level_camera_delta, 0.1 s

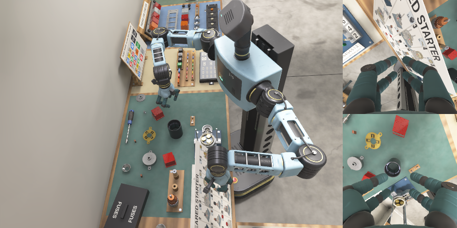R -186 1105 892, 1 100 -1, 64 0 77, 39, tips 19 -28 117, 19 26 119, -19 26 119, -19 -26 119. L 22 1045 409, 0 100 1, -81 -1 59, 9, tips 19 12 131, 19 -13 131, -19 -13 131, -19 13 131. Base. Camera 2124, -13 80 59, 99 16 0

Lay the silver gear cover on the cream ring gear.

R450500559501501501502t500494500i500508498m500508498r500492498 L500500500500500500501t500500500i500500500m500500500r500500500 B500500500
